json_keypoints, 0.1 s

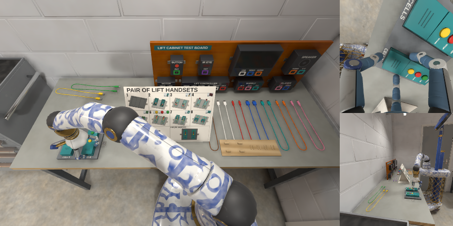R 331 561 43, 0 1 -100, 100 -1 0, 67, tips 0 -42 146, 36 21 146, -36 20 146. Base. Camera 12 151 795, 58 0 -82, 0 -100 0
{"arm": {"points": [330.6, 559.6, 162.6, 287.5, 561.3, 42.5, 374.2, 560.9, 42.7], "thumb": [0.0, -41.6, 146.4], "index": [36.0, 20.5, 146.4], "middle": [-35.7, 20.4, 146.4]}, "base": [0.0, 0.0, 0.000]}

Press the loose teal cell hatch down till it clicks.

{"arm": {"points": [330.7, 559.9, 168.3, 287.2, 561.6, 48.2, 374.5, 561.1, 48.4], "thumb": [0.0, -41.1, 146.6], "index": [36.3, 20.1, 146.4], "middle": [-36.7, 20.6, 146.4]}, "base": [0.0, -0.1, 0.000]}
